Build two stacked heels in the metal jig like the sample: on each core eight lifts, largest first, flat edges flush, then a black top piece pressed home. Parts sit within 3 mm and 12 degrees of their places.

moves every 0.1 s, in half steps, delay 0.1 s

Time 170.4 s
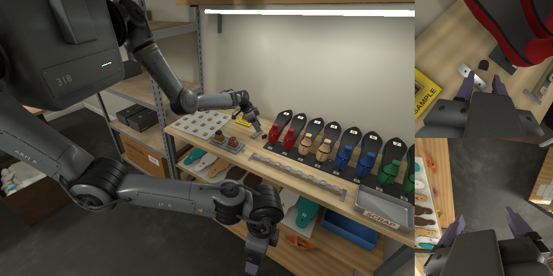C537 R530652314500600500464500407094e440587322 L571663486552584489483497401042e475593434

L524532500498518491500
L514524501499508496500
hold
L500502500
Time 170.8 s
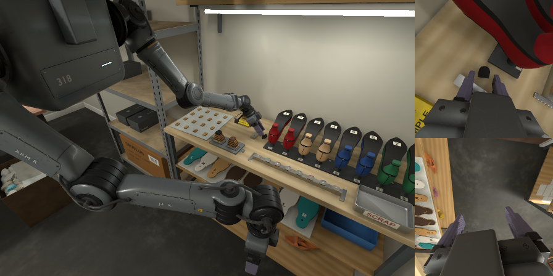C537 R530652314500600500464500407094e440587322 L575669486555581481472497404042e480590444

L500500500500500500500
hold
hold
L510512496501500501500
L517522492501500504500
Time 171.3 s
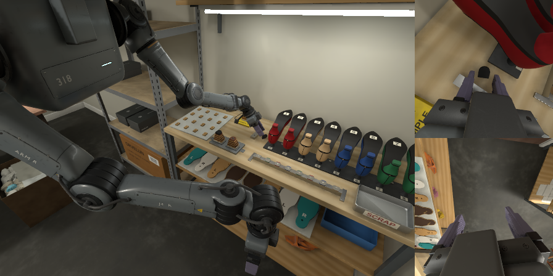C537 R530652314500600500464500407094e440586322 L576670486555581481472497404042e480590444

L517524492
L514522495501500501500
L507514496
hold
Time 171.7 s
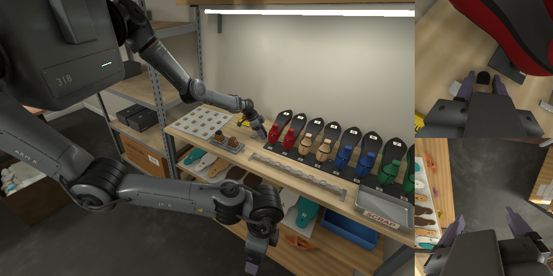C537 R530652314500600500464500407094e440586322 L579675484554582482471498404042e483587450

hold
hold
L500500500500500500460
L500500500500500500460
L500500500500500500460
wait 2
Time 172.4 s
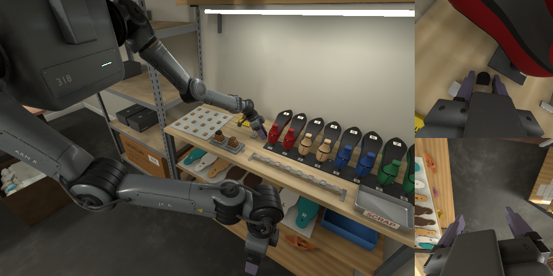C537 R530652314500600500464500407094e440586322 L579675484554582482472498404042e483587450

L500500500500500500468
hold
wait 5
L500490500
L499476501500498500500
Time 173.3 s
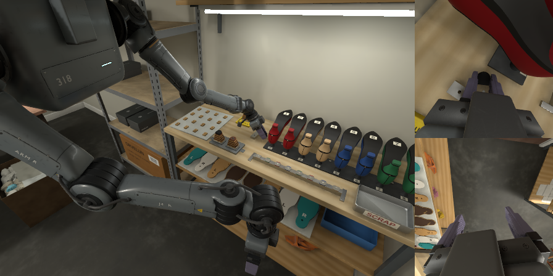C537 R530652314500600500464500407094e440586322 L579675484554582482472498404028e483587450

L492466500503488506500
L483460496504476513500
L481456493502470514500
L482452495502470514500e481510452
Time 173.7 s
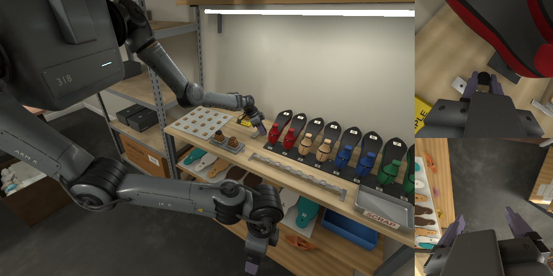C537 R530652314500600500464500407094e440586322 L577668484551585488481498402028e480590441

L479454495503470516500
L474458491501470516500
L465466488499470517500
L460476485499470517500
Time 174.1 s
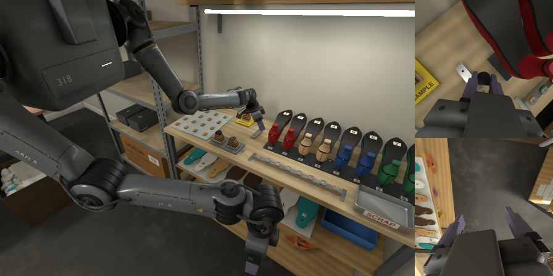C537 R530652314500600500464500407094e440587322 L572658482543590500504498400028e475592433

L456488481498470515500
L450496477496470514500
L450500477496470514500
L450502477495470515500
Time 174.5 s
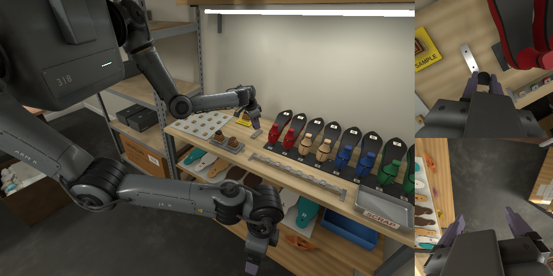C537 R530652314500600500464500407094e440587322 L562654478531595507527498404028e468596433

L450502480495470515500
L450502480495470515500
L450502477494470514500
L450502477491472514500
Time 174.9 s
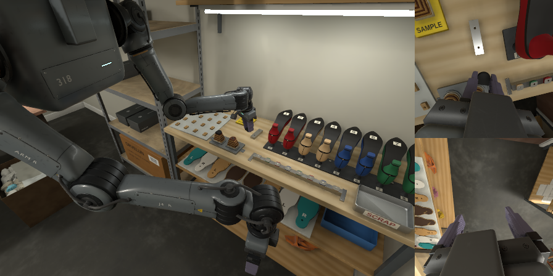C537 R530652314500600500464500407094e440587322 L551654473519598510549499413028e463598438

L450502477491472514500
L450500477491470514500e475506560
L450500477489470512500e468504561
L450502477489472512500e468504548
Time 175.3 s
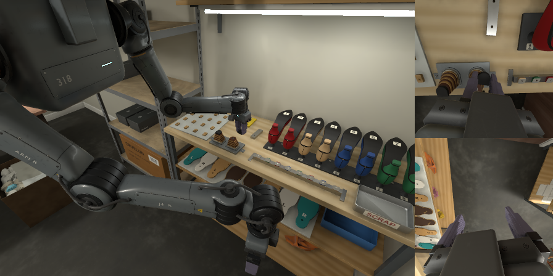C537 R530652314500600500464500407094e440587322 L540654467507600506568500427028e458600448

L457502479491478508500e467504529
L467500484494486505500e469506514
L482504492
L496510498
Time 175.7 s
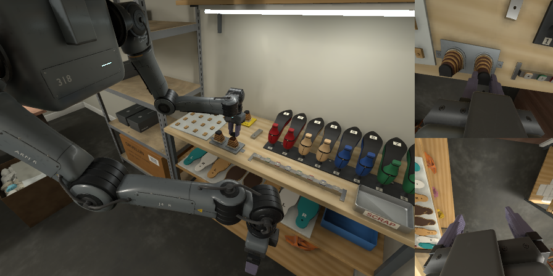C537 R530652314500600500464500407094e440587322 L530655462500600501579500439028e451601455

L501514501
L500512500
L500506500
hold
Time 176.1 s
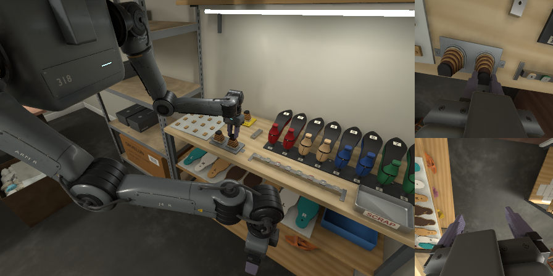C537 R530652314500600500464500407094e440587322 L530657462500600500580500439028e450601452

hold
L499510501
L499518501
L499522501
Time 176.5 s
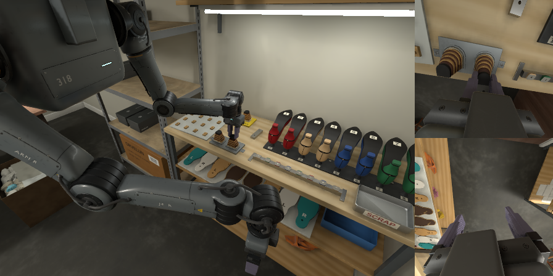C537 R530652314500600500464500407094e440587322 L530658462500600500579500439028e451601451

L497524503
L497530503
L497528503
L497528503
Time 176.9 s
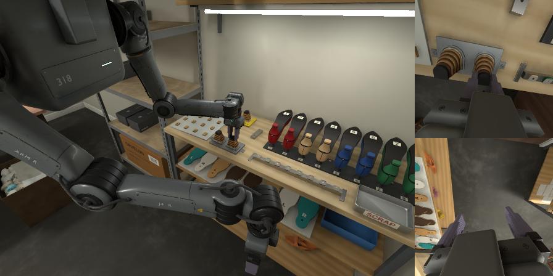C537 R530652314500600500464500407094e440586322 L530660462500600499580500439029e451602448

hold
hold
L499514501
L499506501
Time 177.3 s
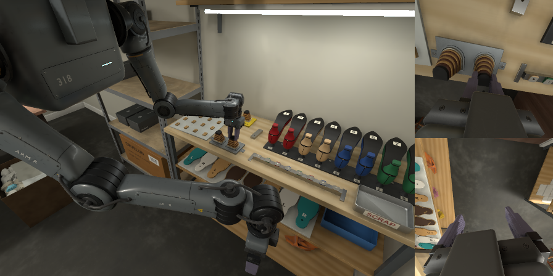C537 R530652314500600500464500407094e440587322 L530660462499600499579500439028e452602448

L499498501
L499494501
hold
L500496500
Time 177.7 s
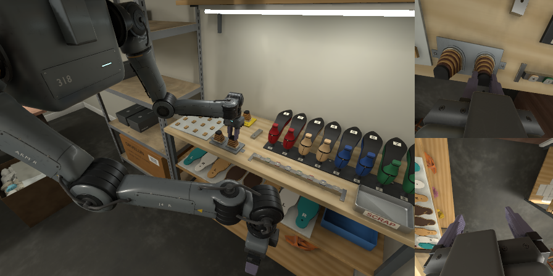C537 R530652314500600500464500407094e440587322 L530660462500600500579500439028e451602449

hold
hold
hold
L500504500
L501508501
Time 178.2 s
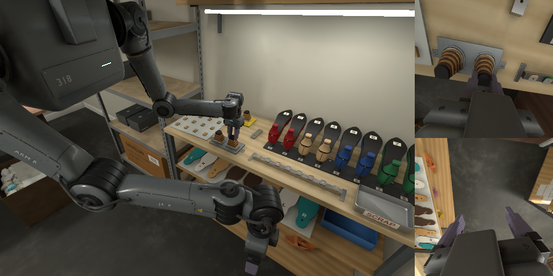C537 R530652314500600500464500407094e440587322 L530659462500600500580500439028e451602449

hold
L499502501
hold
hold
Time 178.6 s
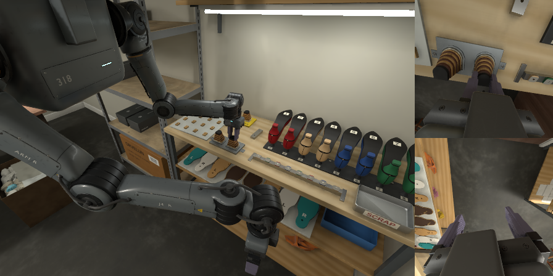C537 R530652314500600500464500407094e440587322 L530660462500600500579500439028e451602448

L499502501500500500540
L499502501500500500540
L499502501500500500540
L499502501500500500540
L500502500501500501535
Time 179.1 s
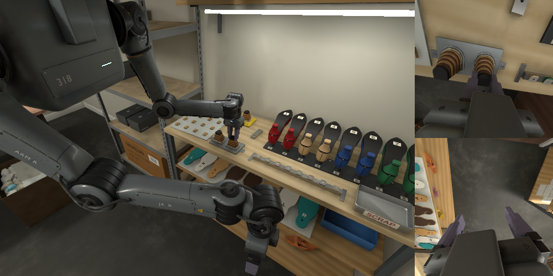C537 R530652314500600500464500407094e440587322 L530660462500600500579500439035e451602447

hold
hold
hold
L500492500
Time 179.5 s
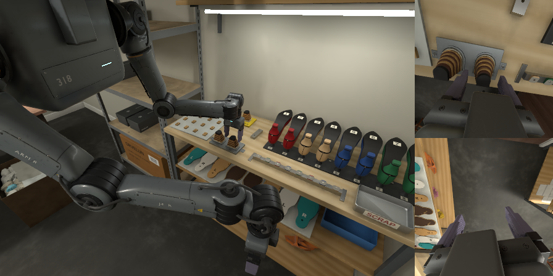C537 R530652314500600500464500407094e440587322 L530661462500600500579500439070e451602448

L500482500
L500466503500500494500e479502527
L497450505502500487500e464502535
L484442509504500483500e452500543
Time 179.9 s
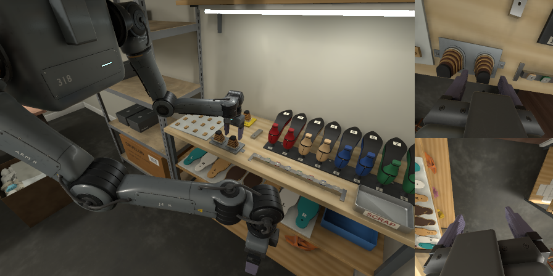C537 R530652314500600500464500407094e440587322 L530656463502600501579499439070e449602452

L469444517505500482500e437500538
L459452520505500482500e427500520
L462460521505500485500e433500506
L474472516503500489500e456500502
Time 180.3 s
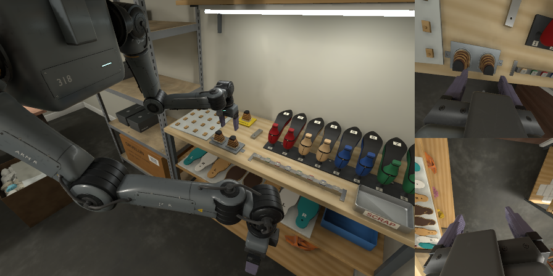C537 R530652314500600500464500407094e440587322 L524644466515599504579491439070e436602460

Le482500500
L500498503
hold
L500500500
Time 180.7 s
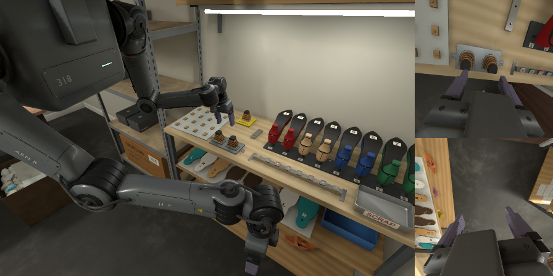C537 R530652314500600500464500407094e440587322 L521640468520598506578488439070e430602460

hold
hold
hold
hold
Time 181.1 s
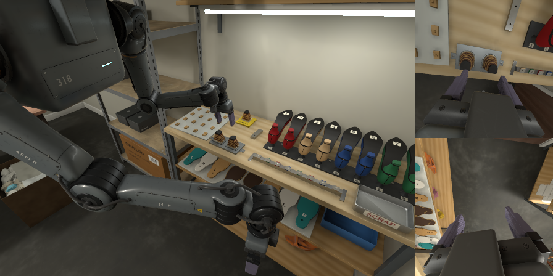C537 R530652314500600500464500407094e440587322 L521640468520598506578488439070e430602460

hold
hold
hold
hold
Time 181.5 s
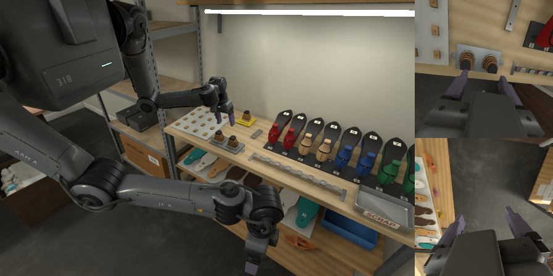C537 R530652314500600500464500407094e440587322 L521640468520598506578488439070e430602460

done
